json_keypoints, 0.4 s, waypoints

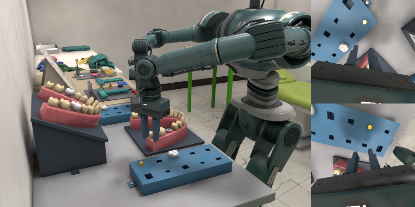R 417 -217 105, 1 1 -100, -89 -46 -1, 27. L 533 181 104, 0 0 -100, 54 -84 0, 27. Base. Camera 799 886 469, -35 -88 -33, -92 38 -2
{"right": {"points": [415.7, -217.6, 225.2, 437.8, -206.0, 105.4, 396.0, -227.7, 104.9]}, "left": {"points": [532.7, 181.5, 223.9, 545.7, 161.1, 103.9, 520.0, 201.1, 103.8]}, "base": [0.0, 0.0, 0.000]}

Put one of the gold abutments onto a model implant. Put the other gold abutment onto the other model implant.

{"right": {"points": [412.1, -272.6, 217.7, 434.0, -262.6, 97.8, 390.7, -281.4, 97.6]}, "left": {"points": [575.2, 219.5, 218.5, 596.6, 209.4, 98.5, 554.7, 231.8, 98.5]}}
